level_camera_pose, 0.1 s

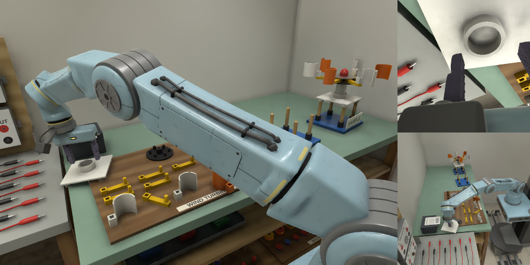R -357 357 623, 8 100 1, 99 -8 14, 57. Base. Camera 417, -1 42 91, 100 3 0
R411589406508600501599492514057 B500500500

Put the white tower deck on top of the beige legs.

R412595408510600501599490514057
